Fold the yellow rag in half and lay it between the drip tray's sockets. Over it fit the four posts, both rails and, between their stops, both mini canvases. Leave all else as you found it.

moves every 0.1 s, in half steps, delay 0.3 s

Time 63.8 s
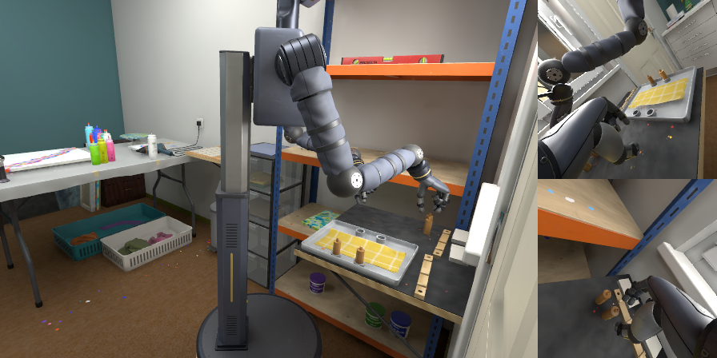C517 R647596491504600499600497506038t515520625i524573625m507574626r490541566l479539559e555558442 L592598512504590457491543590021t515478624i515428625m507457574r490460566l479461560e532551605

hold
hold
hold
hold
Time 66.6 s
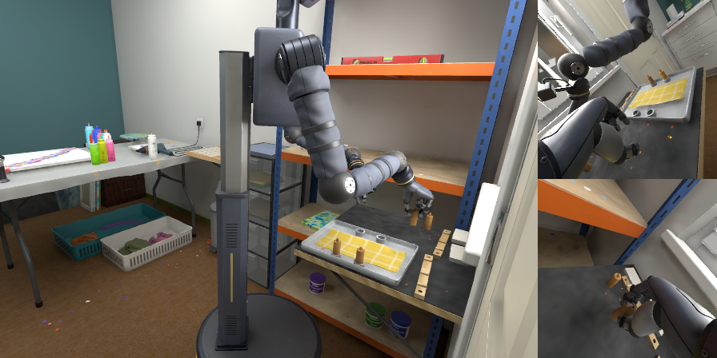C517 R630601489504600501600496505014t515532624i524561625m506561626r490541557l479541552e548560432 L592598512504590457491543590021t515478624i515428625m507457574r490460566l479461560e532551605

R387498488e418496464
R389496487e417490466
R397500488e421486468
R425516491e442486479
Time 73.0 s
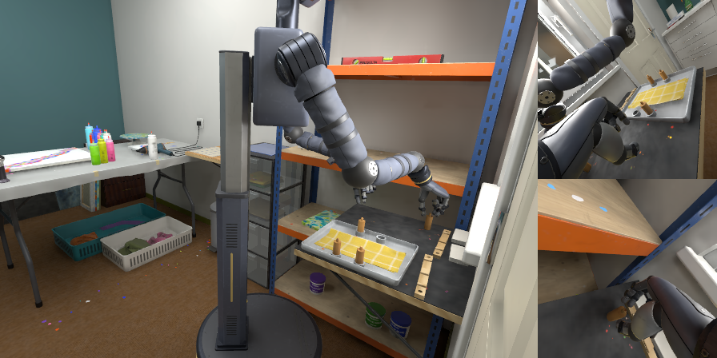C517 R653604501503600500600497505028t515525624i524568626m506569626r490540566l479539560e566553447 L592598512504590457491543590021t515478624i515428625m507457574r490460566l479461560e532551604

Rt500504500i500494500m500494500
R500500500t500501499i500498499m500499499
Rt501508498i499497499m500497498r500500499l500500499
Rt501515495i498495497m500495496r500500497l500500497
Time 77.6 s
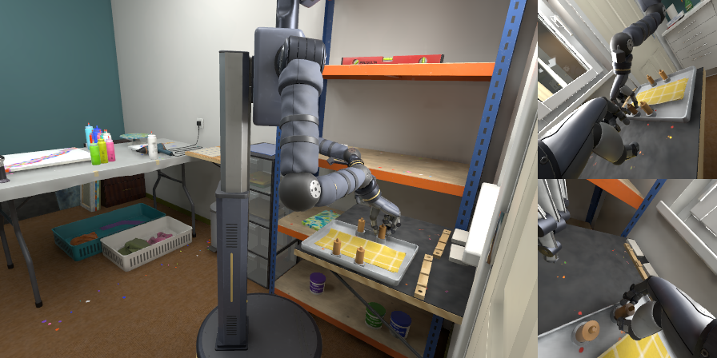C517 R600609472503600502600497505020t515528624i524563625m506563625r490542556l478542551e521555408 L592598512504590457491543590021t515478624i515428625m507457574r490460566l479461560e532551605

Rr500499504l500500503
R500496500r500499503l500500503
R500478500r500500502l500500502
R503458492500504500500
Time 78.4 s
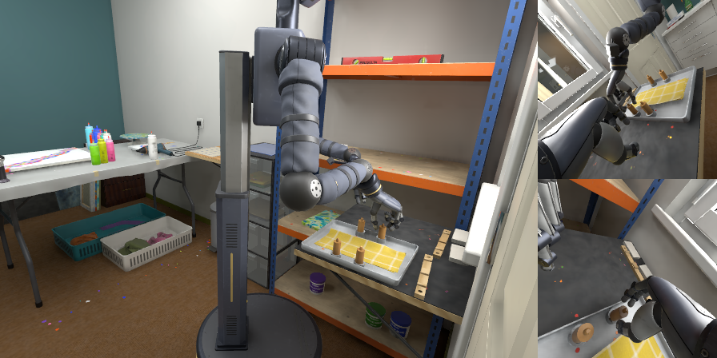C517 R600604470503600502600497502031t515524624i524570625m506570625r490541564l478540558e521555407 L592598512504590457491543590021t515478624i515428625m507457574r490460566l479461560e532551605

R530516401498538500500l500499501e494490485
R528518401498538500500e497494492
R528518403498538500500e501496494
R527518409498536500500e504498498
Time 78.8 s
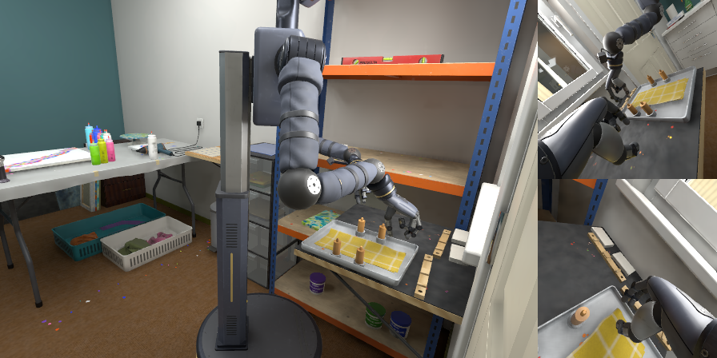C517 R606603451503600501597497477031t515524624i524570625m506570625r490540566l479540559e520552403 L592598512504590457491543590021t515478624i515428625m507457574r490460566l479461560e532551605

R523518426498528500500e506502503
R514520451498520500500e505504505
R507514477
hold
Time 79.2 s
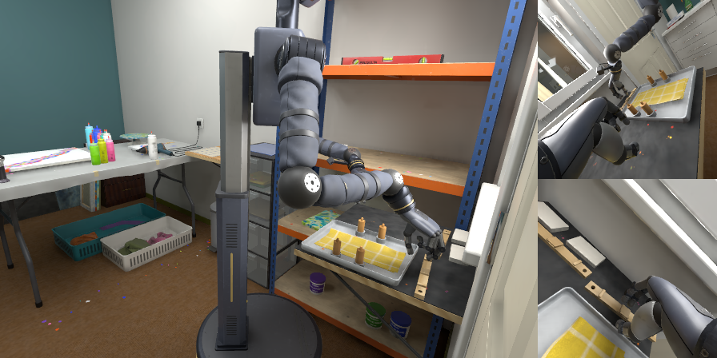C517 R612606431503600499587497451031t515524624i524570625m506570625r490540566l479539560e520551401 L592598512504590457491543590021t515478624i515428625m507457574r490460566l479461560e532551605

R500498500500502500500
hold
R500500500500500500500
hold
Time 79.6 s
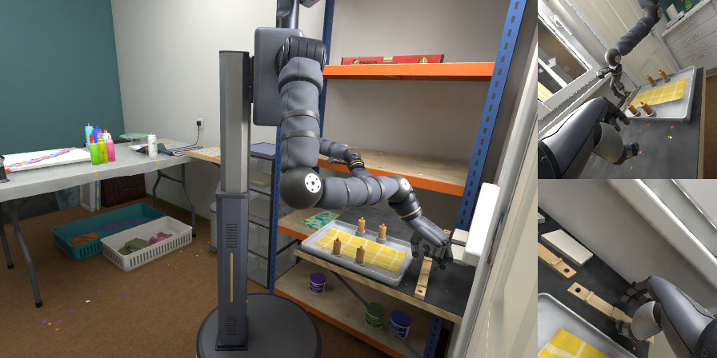C517 R614609426503600498584497446031t515524624i524570625m506570625r490540566l479539560e521551402 L592598512504590457491543590021t515478624i515428625m507457574r490460566l479461560e532551605

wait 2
R498516502
R498532502500498500500
R498538502
R500532500
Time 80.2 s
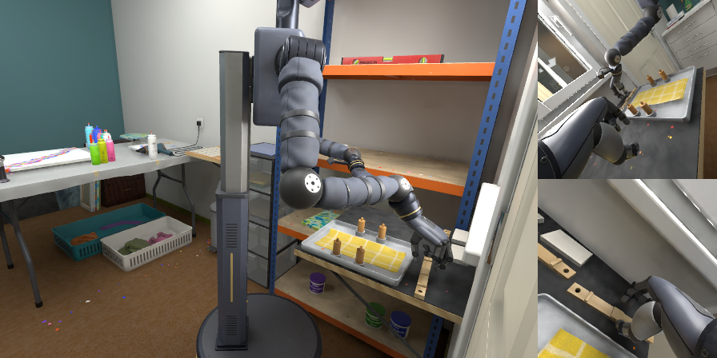C517 R614609426503600498584497445031t515524624i524570625m506570625r490540566l479539560e521551402 L592598512504590457491543590021t515478624i515428625m507457574r490460566l479461560e532551605

R500518500
hold
hold
Rt500504500i499496500m500496500
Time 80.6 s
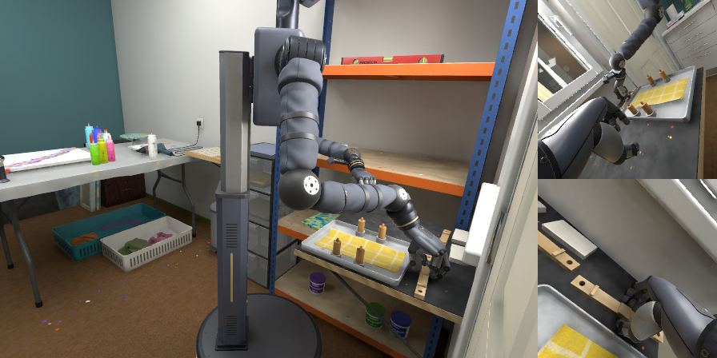C517 R613616426503600498584497446031t515524624i524570625m506570625r490540566l479539560e520553404 L592598512504590457491543590021t515478624i515428625m507457574r490460566l479461560e532551605

R500500500t500505500i499495500m500495500
Rm500495500
Rt500504500i500495500m500495500
Rt500504500i500495500m500495500
Rt500504500i500495500m500499500
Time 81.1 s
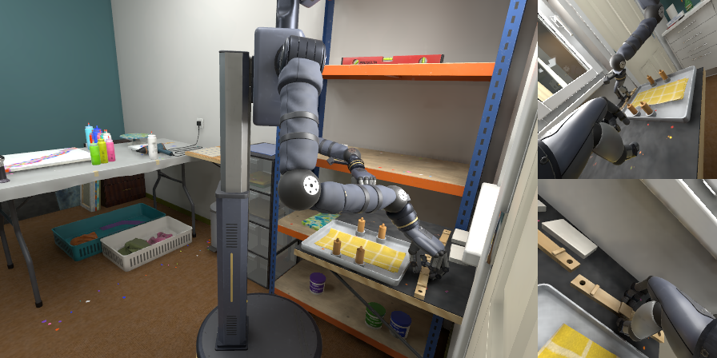C517 R613617426503600498584497446024t515527624i523566625m506566625r490540566l479539560e520553404 L592598512504590457491543590021t515478624i515428625m507457574r490460566l479461560e532551605

Rt500503499i500499499m500498499
Rt501512496i499495498m500495497r500500498l500500498
Rt502520493i499491497m500490496r500500497l501500497
Rt502522492i499489496m500489495
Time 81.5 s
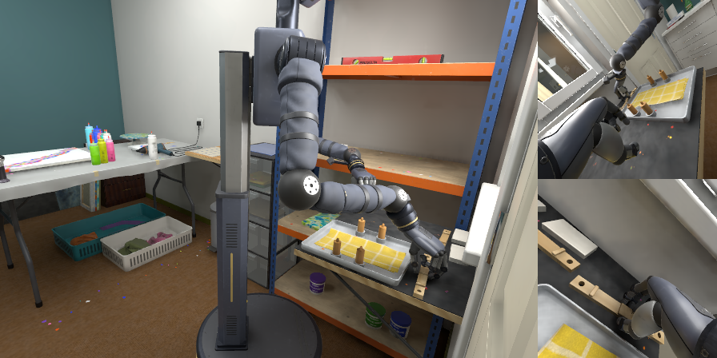C517 R613617427503600498584497446019t515529625i524563626m506563626r490540566l479539560e520553404 L592598512504590457491543590021t515478624i515428625m507457574r490460566l479461560e532551605

Rr500500497l501501497
Rt502521493r500500497
Ri498490497m499489496l500500498
Rr499500497l500500498
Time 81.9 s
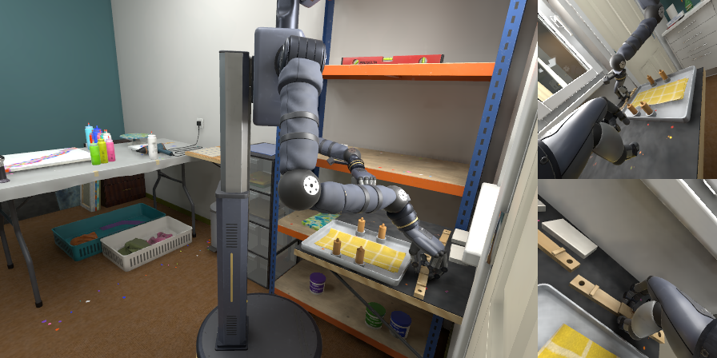C517 R613617426503600498584497446016t515531624i524562625m507563625r491540563l479539557e520553404 L592598512504590457491543590021t515478624i515428625m507457574r490460566l479461560e532551605

hold
R500496500r500500497l500501498
R500480500
R498460502
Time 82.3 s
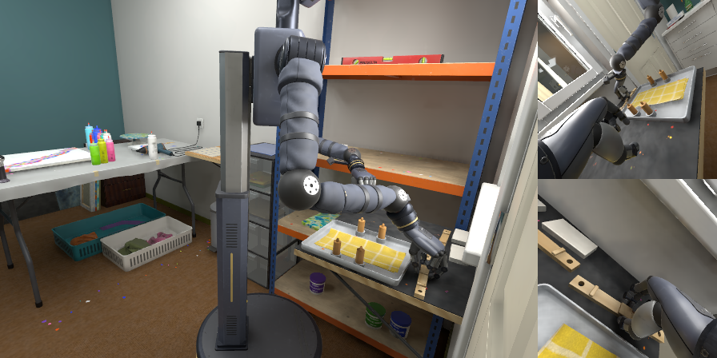C517 R613617426503600498584497446016t515531624i524562625m507562625r490540560l479540554e520553404 L592598512504590457491543590021t515478624i515428625m507457574r490460566l479461560e532551605

R487440510r500501498l500501498
R473428523500502500500
R453440541500504500500e478496497
R437462557t503521493r499501499
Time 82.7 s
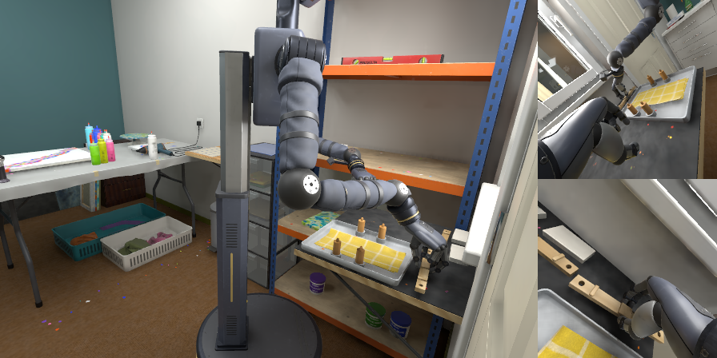C517 R613611427503600498584497446016t515531624i524562625m507562625r490540558l479540553e520552403 L592598512504590457491543590021t515478624i515428625m507457574r490460566l479461560e532551605

R428476566500504500500
R425480568500504500500
R425480568500504500500r500502500
R428482566500504502500e463512536
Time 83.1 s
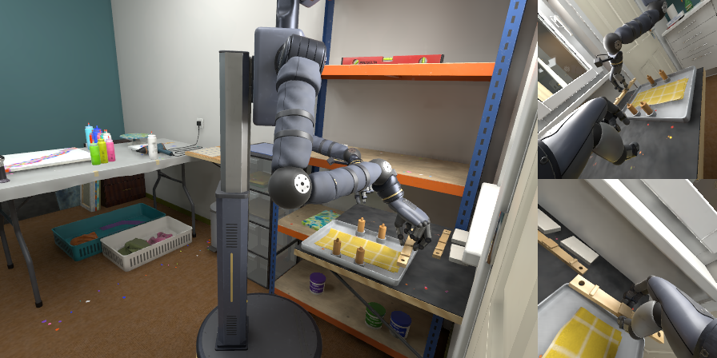C517 R602599436503600498583496445016t515531624i524562625m507562625r490541556l478541551e515551403 L592598512504590457491543590021t515478624i515428625m507457574r490460566l479461560e532551605

R428482566500504502500e465512536
R428482566500504500500e463510540
R432492562500504500500e463508540
R441504553500504500500
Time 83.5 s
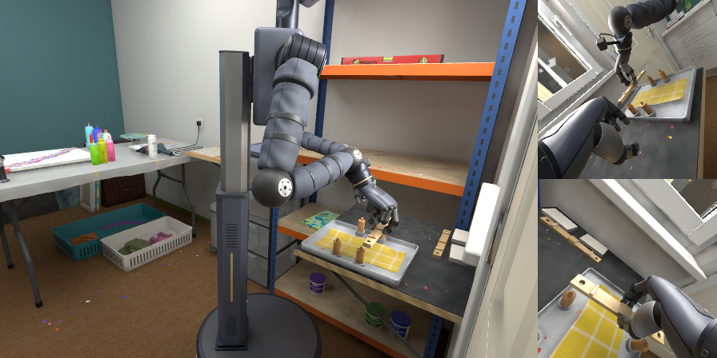C517 R586595451503600498581496442016t516531624i524562625m507562625r490543556l478541551e505554410 L592598512504590457491543590021t515478624i515428625m507457574r490460566l479461560e532551605

R464520532
R484532512
R498524502500500502500
R500510500
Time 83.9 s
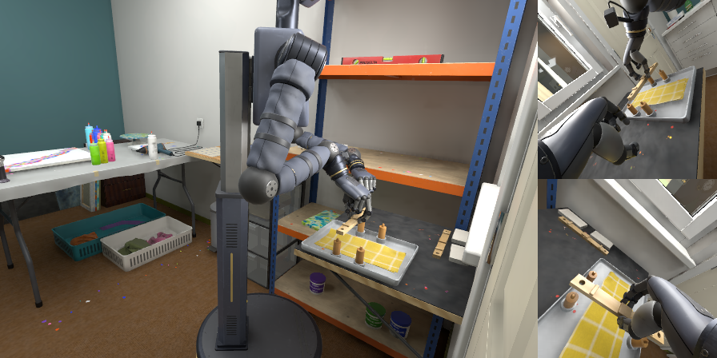C517 R572594463503600498579496439016t516530624i524562625m507562625r490543556l478541551e497556418 L592598512504590457491543590021t515478624i515428625m507457574r490460566l479461560e532551605

hold
hold
hold
hold
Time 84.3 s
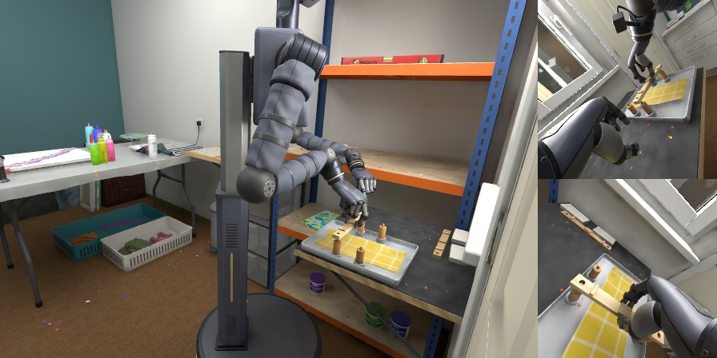C517 R571598463503600498579496439016t516530624i524562625m507562625r490543556l478541551e496556419 L592598512504590457491543590021t515478624i515428625m507457574r490460566l479461560e532551605

R500502498500498502500
R500504500500496502500
R500508500500498502500
R500512500
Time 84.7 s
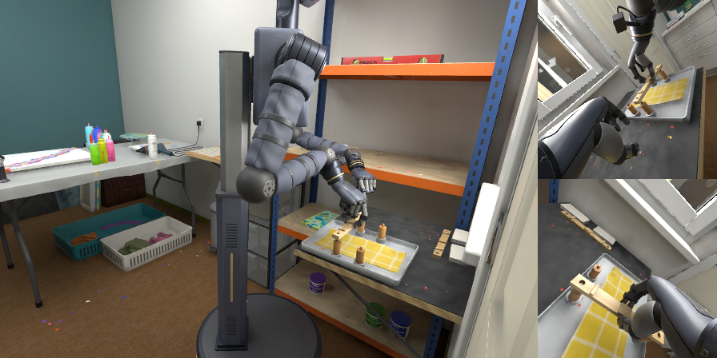C517 R571598463502600498579497439016t516530624i524562625m507562625r490543556l478541551e496556419 L592598512504590457491543590021t515478624i515428625m507457574r490460566l479461560e532551605

R500514500
R500514500
hold
hold
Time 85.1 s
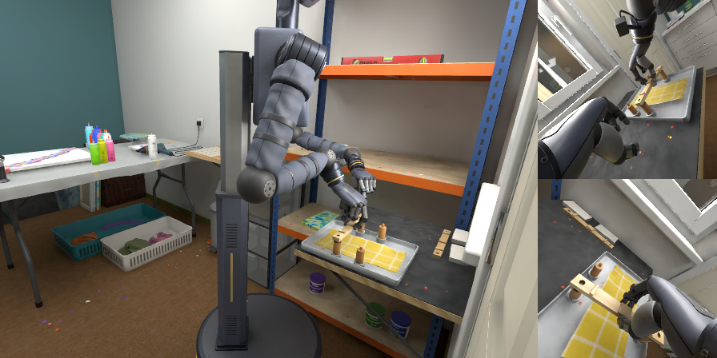C517 R571600463501600497580498440016t516530624i524562625m507562625r490543556l478541551e496556419 L592598512504590457491543590021t515478624i515428625m507457574r490460566l479461560e532551605

hold
Rt501511497i499495499m499495498
Rt500499500i500499500m500499500
Rt500498500i500501500m500501500
Rt500497500i500503500m500503500
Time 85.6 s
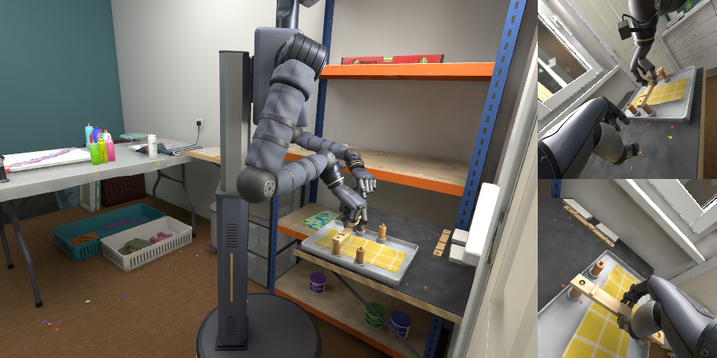C517 R571602463501600498580498440016t516530624i524562625m507562625r490543556l478541551e496556419 L592598512504590457491543590021t515478624i515428625m507457574r490460566l479461560e532551605

Rt500497500i500504500m500504500
Rt500496500i500505500m500506500r500499502l500499501
Rt500497500i500504500m500505500r500498506l500498505
Ri500503500r500499504l500499504
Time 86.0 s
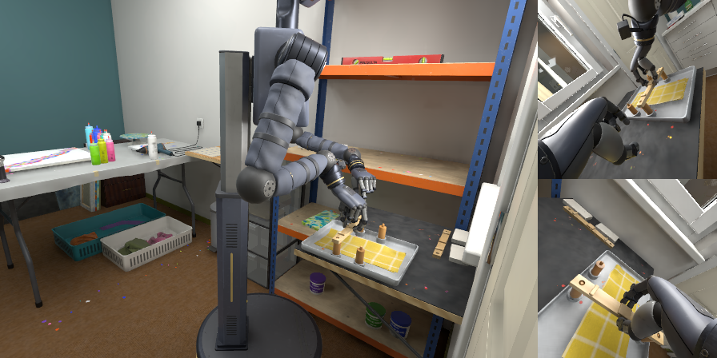C517 R571602463501600498580498440022t515527624i524564625m507564625r490543556l478541551e496556419 L592598512504590457491543590021t515478624i515428625m507457574r490460566l479461560e532551605

Rr500497504
Rr500498504l501500502
R500490500
R500470500r500501503
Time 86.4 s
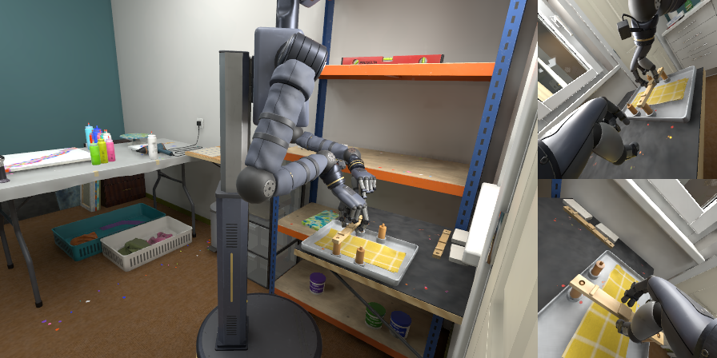C517 R571602463501600498580498440030t515524624i524569625m507570625r490542561l478540555e496556419 L592598512504590457491543590021t515478624i515428625m507457574r490460566l479461560e532551605

R518458502r500500502l500500502e520508504
R550460506r500500502e546522518
R577474511r500500501l500500502e567530532
R595492513500500500500e576530537
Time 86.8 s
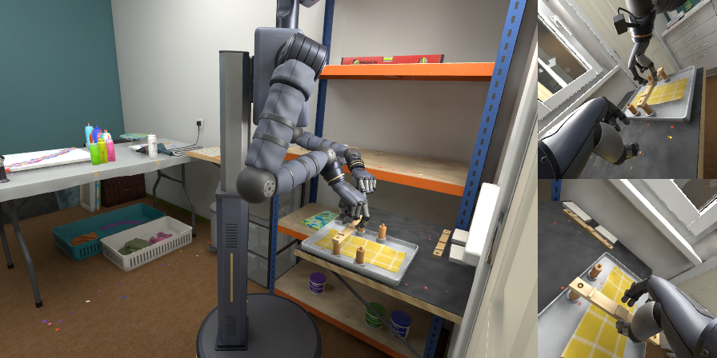C517 R571598463501600498580498440031t515524624i524570625m507570625r490540565l479540557e496556419 L592598512504590457491543590021t515478624i515428625m507457574r490460566l479461560e532551605

R603504514l500500501e580524538
R603510514e582518536
R601510514e580512536
R601508514500500498500e579508534
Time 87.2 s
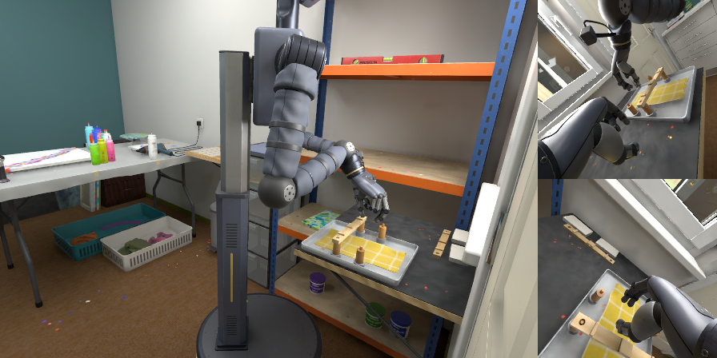C517 R588594466501600497580497440031t515524624i524570625m507570625r490540566l478540559e508561425 L592598512504590457491543590021t515478624i515428625m507457574r490460566l479461560e532551605

R601508514e583500530
R601510514e593490513
R601510512500502498500e596482508
R601508512e598476506
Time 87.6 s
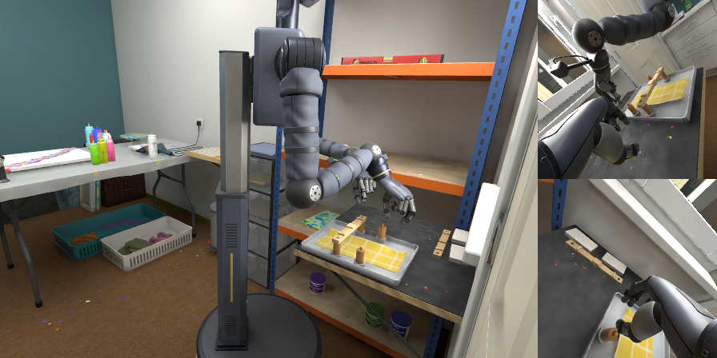C517 R610596470501600497580497440031t515524624i524570625m507570625r490540566l478540559e526564433 L592598512504590457491543590021t515478624i515428625m507457574r490460566l479461560e532551605

R601508512e591472515
R601508512e579472530
R595516513e568472538
R585530512
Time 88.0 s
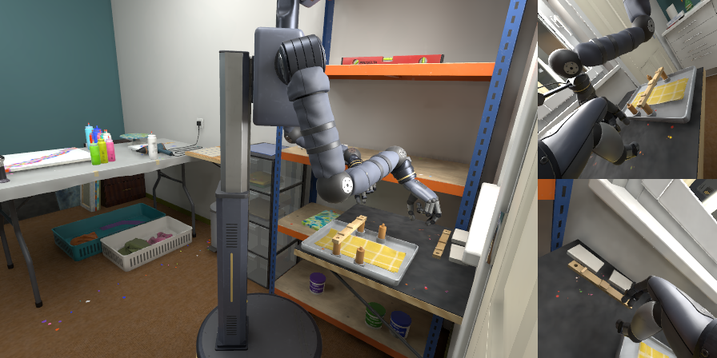C517 R633598473502600497580497440031t515524624i524570625m507570625r490540566l478540559e547561437 L592598512504590457491543590021t515478624i515428625m507457574r490460566l479461560e532551605

R561542509
R530546506
R508536501
R498516500
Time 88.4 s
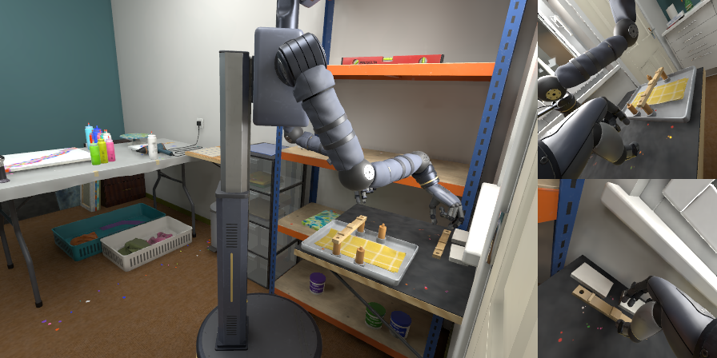C517 R652603476502600497580497440031t515524624i524570625m507570625r490540566l478540559e563554445 L592598512504590457491543590021t515478624i515428625m507457574r490460566l479461560e532551605

R498504500500500498500
hold
hold
hold
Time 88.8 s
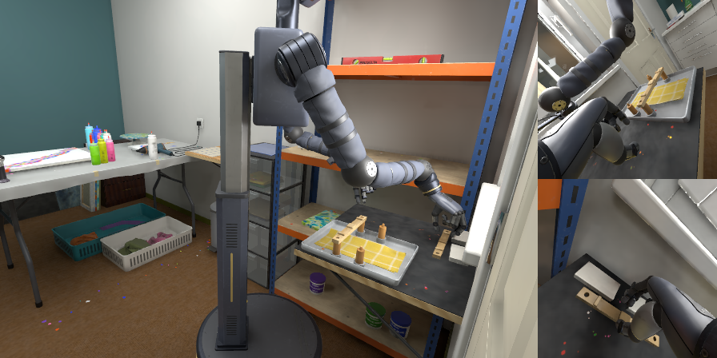C517 R655609476502600498580497440031t515524624i524570625m507570625r490540566l478540559e566553448 L592598512504590457491543590021t515478624i515428625m507457574r490460566l479461560e532551605

R498516500
R498532500
R500538500502502498500
R500532500
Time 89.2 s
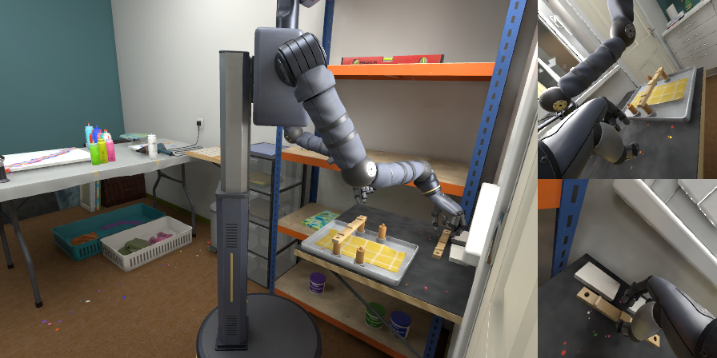C517 R655610476503600498580496440031t515524624i524570625m507570625r490540566l478540559e566553448 L592598512504590457491543590021t515478624i515428625m507457574r490460566l479461560e532551605

R500518500500500500500
hold
hold
Rt500503500i500496500m500495500
